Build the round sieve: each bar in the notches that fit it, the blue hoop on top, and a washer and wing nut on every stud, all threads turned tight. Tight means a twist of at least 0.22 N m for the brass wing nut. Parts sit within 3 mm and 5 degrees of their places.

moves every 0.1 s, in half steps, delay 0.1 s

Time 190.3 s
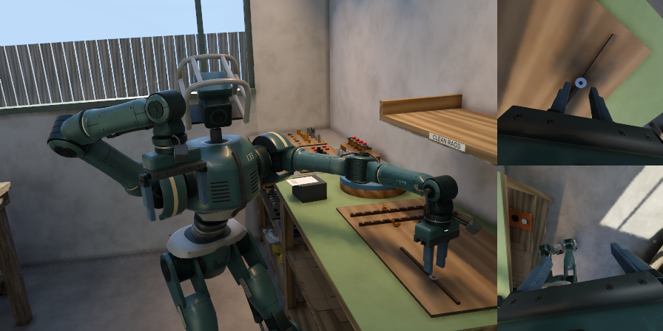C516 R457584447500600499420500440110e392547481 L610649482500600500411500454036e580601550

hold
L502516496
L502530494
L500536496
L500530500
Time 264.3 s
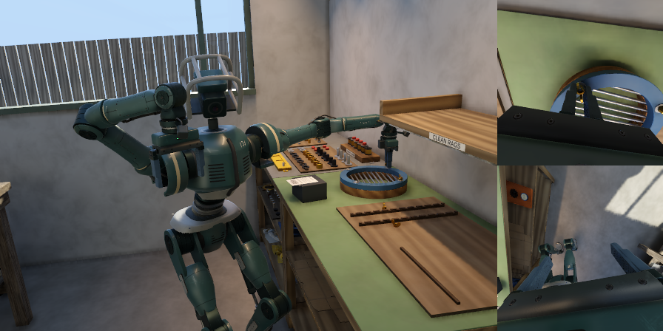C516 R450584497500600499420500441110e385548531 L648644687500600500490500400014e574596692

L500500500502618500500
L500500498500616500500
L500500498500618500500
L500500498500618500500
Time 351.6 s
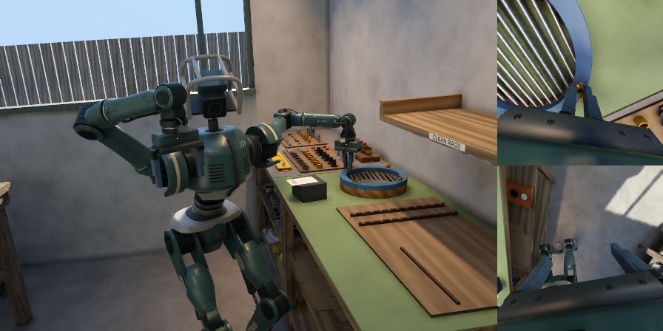C516 R450584497500600499420500441110e385548532 L603645690500600500424500565014e534589720

L500500500500406500500e498494500
L500500500498384500500
L500500500498382500500
L500500500498382500500e498486498
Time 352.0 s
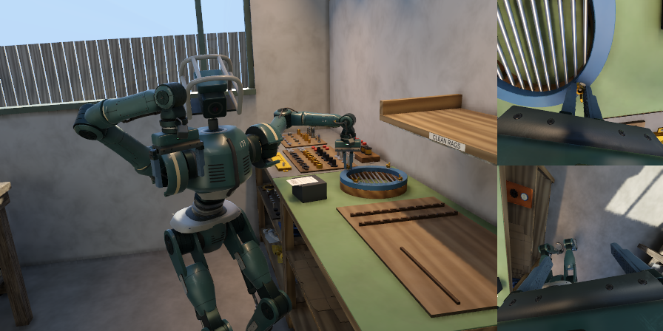C516 R450584497500600499420500441110e385548532 L603645690500600500402500518014e534588719

L500500500500382500500
L500500500500382500500e500490498
L500500500498382500500
L500500500498382498500
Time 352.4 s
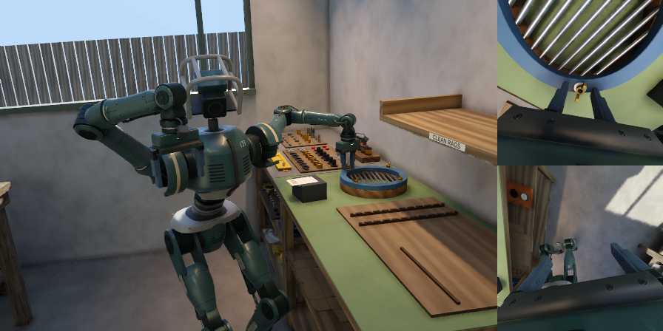C516 R450584497500600499420500441110e385548531 L603644690500600501421500439046e534585719

L500500500500384500500e498486498
L500500500500384500500
L500500500498382500500
L498500500498380500500e498484496
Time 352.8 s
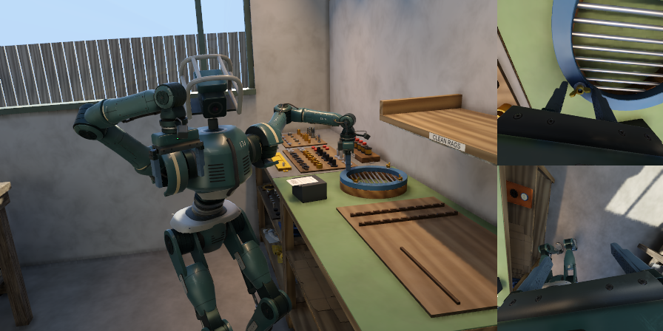C516 R450584497500600499420500441110e385548531 L603644690500600500491500400046e534582718

L500500500500390500460
L500500500500428500460
L500500500500472500460
L500500500500496500463
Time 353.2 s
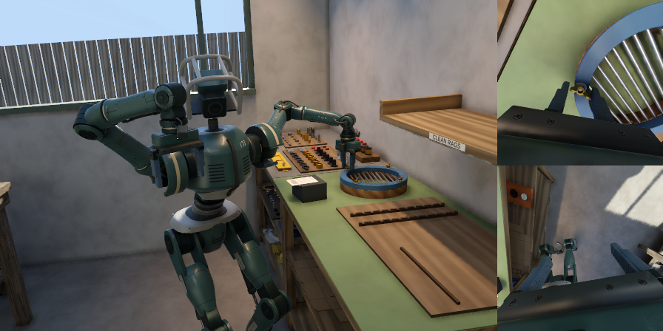C516 R450584497500600499420500441110e385548531 L603644690500600500559500419037e534578717

L500500500500510500500
L500500500500548500500e498512504
L500500500500590500500
L500500500502612500500
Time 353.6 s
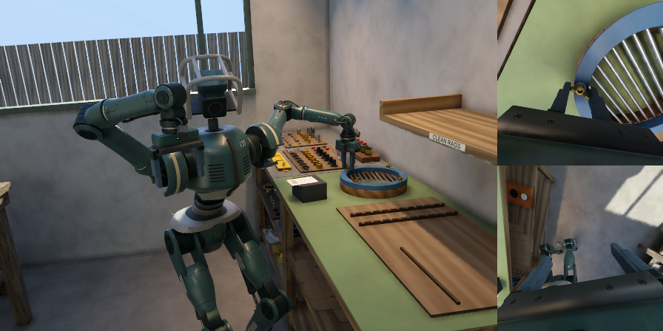C516 R450584497500600499420500441110e385548531 L603645690500600500550500414036e534579717

L500500500502616500500e498520506
L500500500502618500500
L500500500502618500500
L500500500502618500500e500516504
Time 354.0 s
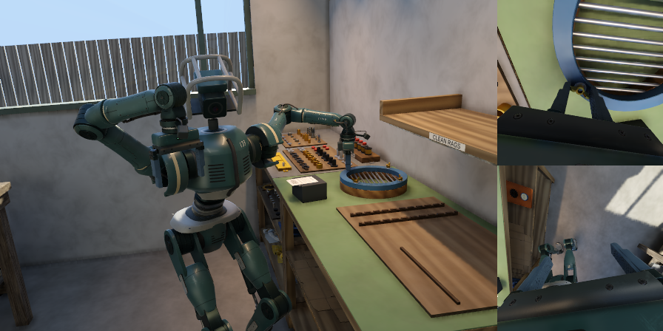C516 R450584497500600499420500441110e385548531 L603645690500600500472500404036e534583718

L500500500502618498500
L500500500502618498500
L500500500502618498500e500512502
L500500500502618500500
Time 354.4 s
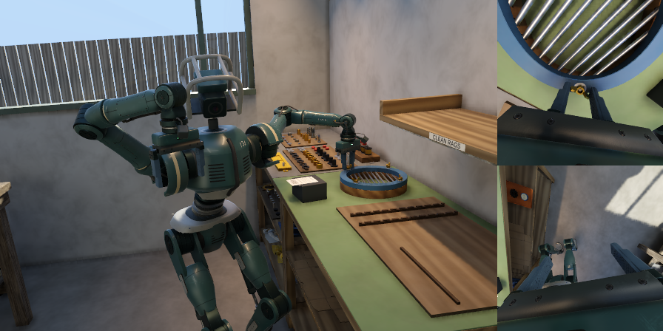C516 R450584497500600499420500441110e385548531 L603645690500600500410500457036e534585719

L500500500500618500500
L500500500500618500500e500512502
L500500500500610500500
L500500500500572500500
